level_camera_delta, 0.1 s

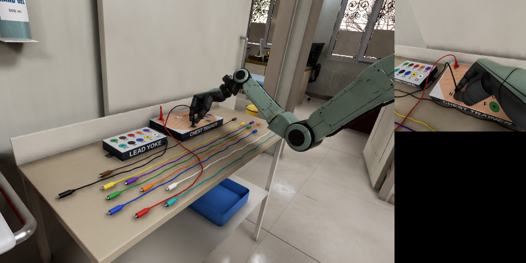R 22 353 955, -35 81 -46, -77 3 64, 0, tips 17 43 149, 22 67 151, 8 54 76, -13 52 67. Base. Camera 424, 4 40 92, 100 -9 0

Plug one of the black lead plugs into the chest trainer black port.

R500505499500500500501t504518494i503483493m500499500r500499500 B500500500
